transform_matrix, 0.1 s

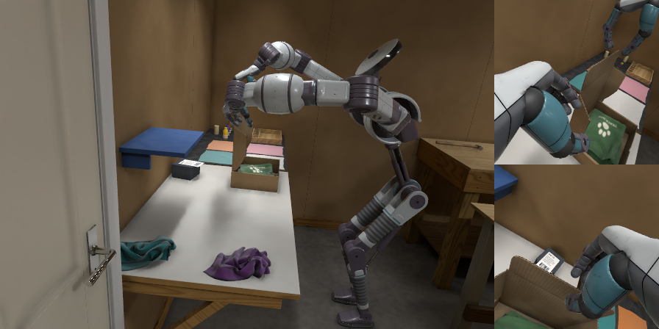R 775 66 1271, 0 1 -100, 100 -3 0, 30, tips 21 33 153, 29 83 155, 6 84 155. L 744 311 1200, -45 -54 -72, -76 65 0, 47, tips 21 -24 153, 30 -92 154, 6 -92 155. Base. Camera 645 1820 1509, 4 -95 -32, -100 -7 7
right matrix: 0.030 1.000 0.000 0.775 1.000 -0.030 0.005 0.066 0.005 0.000 -1.000 1.271; gripper: 0.030; thumb: 0.021 0.033 0.153; index: 0.029 0.083 0.155; middle: 0.006 0.084 0.155
left matrix: -0.465 -0.764 -0.448 0.744 -0.545 0.645 -0.535 0.311 0.698 -0.004 -0.716 1.200; gripper: 0.047; thumb: 0.021 -0.024 0.153; index: 0.030 -0.092 0.154; middle: 0.006 -0.092 0.155
base: 0.000 0.000 0.000

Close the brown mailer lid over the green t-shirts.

right matrix: 0.033 0.999 0.001 0.775 0.999 -0.033 0.001 0.065 0.001 0.001 -1.000 1.266; index: 0.029 0.082 0.155
left matrix: -0.458 -0.767 -0.450 0.748 -0.548 0.642 -0.536 0.314 0.700 0.001 -0.714 1.199; index: 0.030 -0.091 0.154; middle: 0.006 -0.091 0.154
